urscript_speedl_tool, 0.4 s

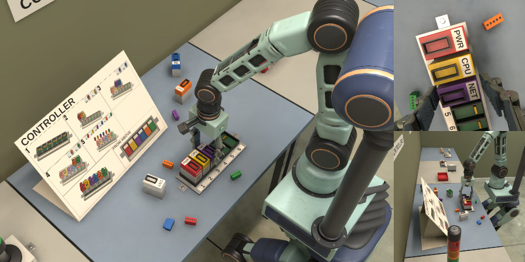R 35 1094 786, 0 100 1, -76 -1 65, 70. Base. Camera 1167, 0 79 62, 100 0 0

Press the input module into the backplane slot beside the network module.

speedl(in_tool([-0.004, 0.007, -0.095, 0.01, 0.01, 0.00]), a=5)
rq_move(115)
set_base([0.000, 0.000, 0.000])
